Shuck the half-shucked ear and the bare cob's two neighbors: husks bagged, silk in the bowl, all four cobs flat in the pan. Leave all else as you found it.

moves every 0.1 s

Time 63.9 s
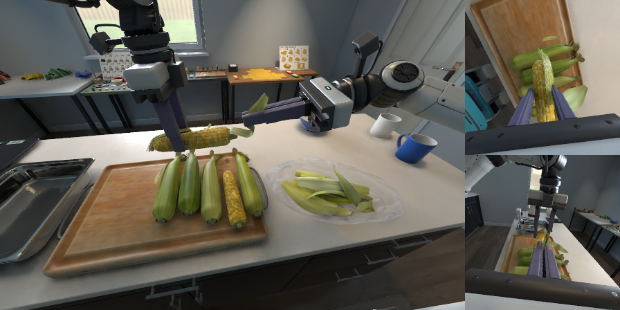C541 R512540326404527503503500600002e631536274 L474556327508600500502500600041e427483264 E488541

R536498499
R526498499
R516499499
R511499500
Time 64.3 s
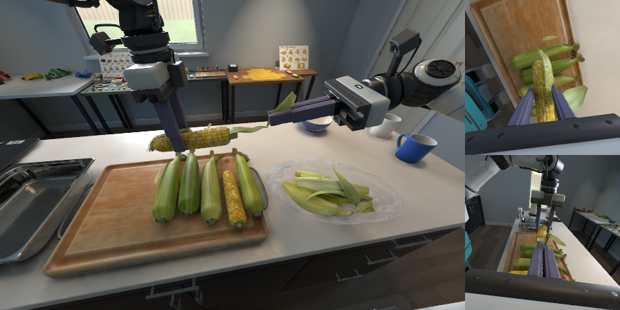C541 R524539325404527502502500600002e635536267 L474556327508600500502500600041e427483264 E488541

R511499500
R512499500
R512499500
R512499500
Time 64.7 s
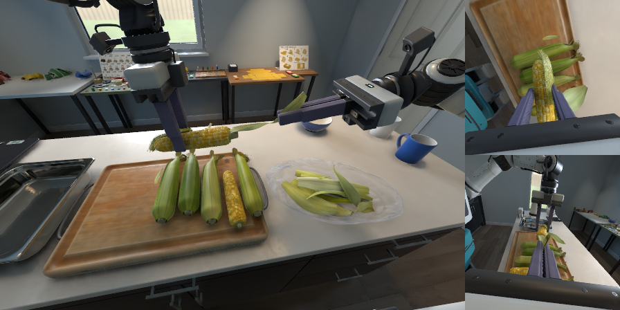C541 R528539325404527502502500600002e636536264 L475556327509600500502500600041e427483264 E488541

R513499500
R514499500
R514499500
R514498501
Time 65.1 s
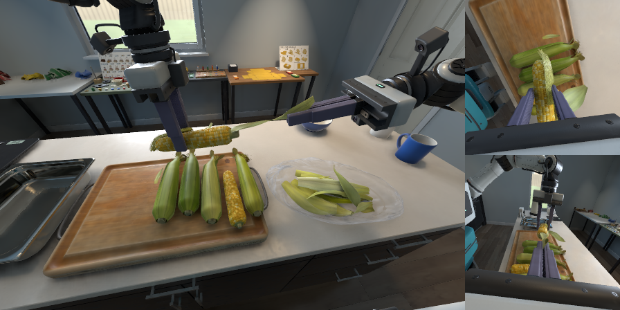C541 R533539325404527502502500600002e637536261 L475556327509600500502500600041e427483264 E488541

R514498501
R515498501
R515498501
R515498500
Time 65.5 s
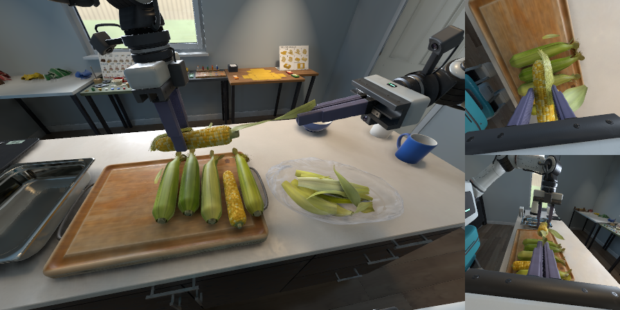C541 R538539325404527502502500600002e638535259 L475556327509600500502500600041e427483264 E488541

R513498500
R509498501
R505498501
hold
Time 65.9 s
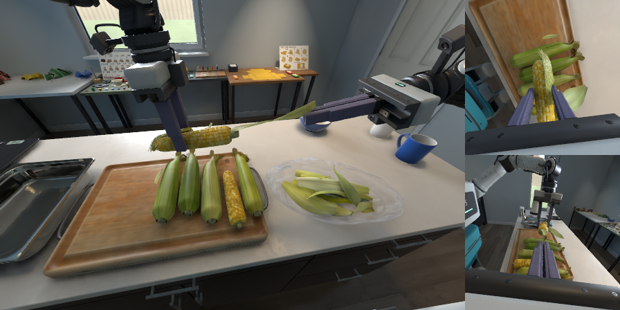C541 R541538325404527502502500600002e639535257 L475556327509600500502500600041e427483264 E488541

hold
R526512503499503493500
R549524506498506485500
R557529506497507482500
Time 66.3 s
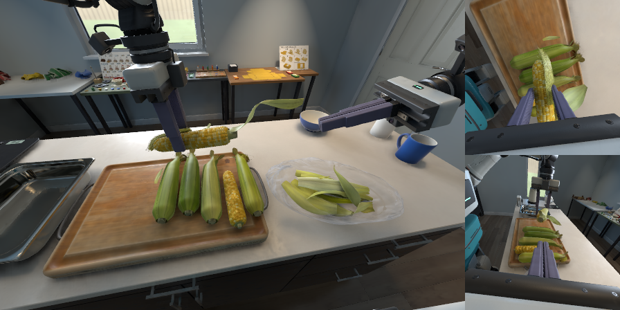C541 R554545326409540507508501600001e640535253 L474556327508600500501500600041e427483264 E488541

R551529505497506483500
R530517503498504489500
R510506501
hold
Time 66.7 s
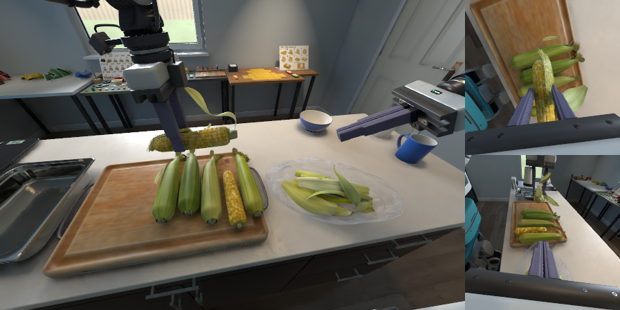C541 R565551327415552510513502599001e640534250 L474556327508600500502500600041e427483264 E488541

hold
R500500500
hold
hold
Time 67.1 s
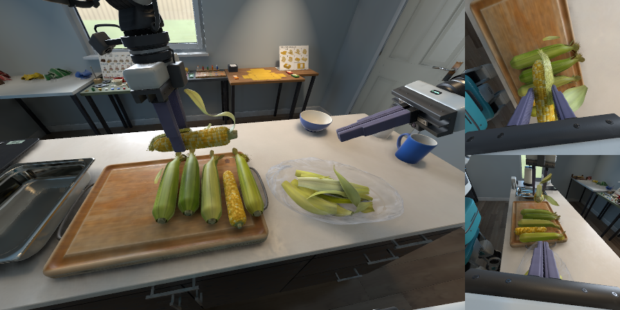C541 R565551327415552510513502599001e640534250 L474556327508600500502500600041e427483264 E488541

hold
hold
hold
hold
